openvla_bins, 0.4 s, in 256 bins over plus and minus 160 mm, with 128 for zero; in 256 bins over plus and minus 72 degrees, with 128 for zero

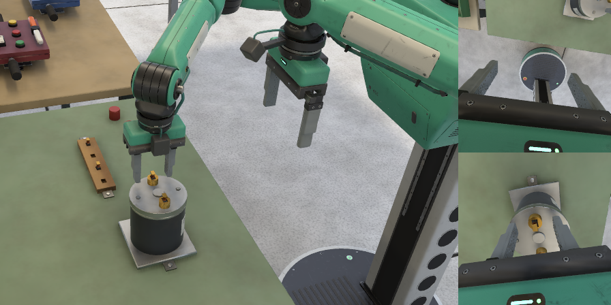R -154 41 1180, -11 79 60, 91 -17 39, 55. L 93 -55 944, -10 79 60, -39 -59 71, 110. Camera 914, 10 -79 -60

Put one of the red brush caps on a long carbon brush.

119 88 141 129 123 124 128 128 128 128 128 128 128 255
